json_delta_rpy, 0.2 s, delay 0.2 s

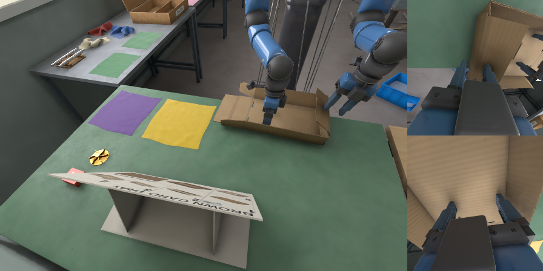R 446 -67 15, 0 0 -100, 100 -5 0, 94. L 424 145 90, -1 -21 -98, -5 -98 21, 40. Base. Camera 1029 -94 578, -59 -27 -76, -32 94 -9

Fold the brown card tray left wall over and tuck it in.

{"left": {"position": {"x": -0.3, "y": -4.2, "z": -2.6}, "rotation": {"roll": 3.0, "pitch": -0.2, "yaw": 0.1}, "grip": 0.46}}
